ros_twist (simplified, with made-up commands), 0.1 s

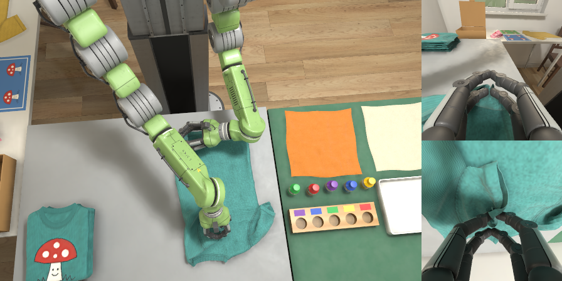R 587 104 34, 36 8 -93, -5 100 6, 0, tips 18 -3 147, 18 13 147, -18 4 148, -18 -6 148. L 263 7 82, -9 -94 -34, -100 10 0, 0, tips 18 2 147, 18 -7 149, -18 -12 146, -18 3 146. Base. Camera 651 72 1179, -32 3 -95, 10 100 0

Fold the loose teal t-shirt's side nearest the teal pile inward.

right_twist: {linear: {x: 0.000, y: 0.000, z: 0.000}, angular: {x: 0.00, y: 0.00, z: 0.00}}
right_gripper: {position: 0.000}
right_thumb: {thumb_x: 0.000, thumb_y: 0.000, thumb_z: 0.000}
right_index: {index_x: 0.000, index_y: 0.000, index_z: 0.000}
right_middle: {middle_x: 0.000, middle_y: 0.000, middle_z: 0.000}
right_ring: {ring_x: 0.000, ring_y: 0.000, ring_z: 0.000}
left_twist: {linear: {x: -0.004, y: 0.061, z: -0.031}, angular: {x: 0.00, y: 0.00, z: 0.00}}
left_gripper: {position: 0.000}
left_thumb: {thumb_x: 0.000, thumb_y: 0.000, thumb_z: 0.000}
left_index: {index_x: 0.000, index_y: 0.000, index_z: 0.000}
left_middle: {middle_x: 0.000, middle_y: 0.000, middle_z: 0.000}
left_ring: {ring_x: 0.000, ring_y: 0.000, ring_z: 0.000}
cmd_vel: {linear: {x: 0.000, y: 0.000}, angular: {z: 0.00}}
